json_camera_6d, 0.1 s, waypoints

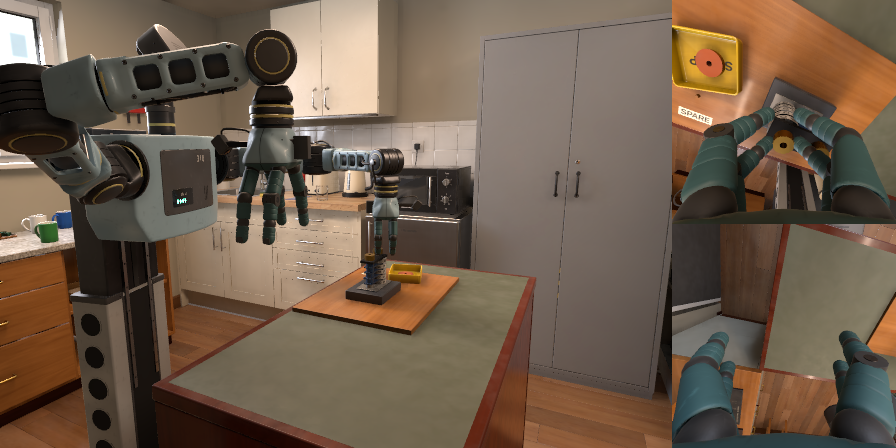R -85 1 622, 1 98 18, 27 -17 95, 112, tips 19 -66 131, 19 66 131, -19 66 131, -19 -66 131. L 127 62 1137, 1 98 18, -8 18 -98, 19, tips 18 17 131, 19 -17 131, -19 -18 131, -19 18 131. Base. Camera 1253, -1 -98 -18
{"right": {"position": [-0.085, 0.001, 0.622], "rotation": [-0.963, -0.037, 0.268, 0.270, -0.173, 0.947], "gripper": 0.112, "thumb": [0.019, -0.066, 0.131], "index": [0.019, 0.066, 0.131], "middle": [-0.019, 0.066, 0.131], "ring": [-0.019, -0.066, 0.131]}, "left": {"position": [0.127, 0.062, 1.137], "rotation": [0.997, 0.008, -0.078, -0.078, 0.179, -0.981], "gripper": 0.019, "thumb": [0.018, 0.017, 0.131], "index": [0.019, -0.017, 0.131], "middle": [-0.019, -0.018, 0.131], "ring": [-0.019, 0.018, 0.131]}, "base": [0.000, 0.000, 0.000]}

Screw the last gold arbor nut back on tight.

{"right": {"position": [-0.086, 0.001, 0.622], "rotation": [-0.963, -0.036, 0.268, 0.270, -0.173, 0.947], "gripper": 0.112, "thumb": [0.019, -0.066, 0.131], "index": [0.019, 0.066, 0.131], "middle": [-0.019, 0.066, 0.131], "ring": [-0.019, -0.066, 0.131]}, "left": {"position": [0.122, 0.063, 1.127], "rotation": [0.749, 0.109, -0.653, -0.662, 0.141, -0.736], "gripper": 0.019, "thumb": [0.018, 0.018, 0.131], "index": [0.019, -0.018, 0.131], "middle": [-0.019, -0.010, 0.128], "ring": [-0.019, 0.012, 0.129]}, "base": [0.000, 0.000, 0.000]}
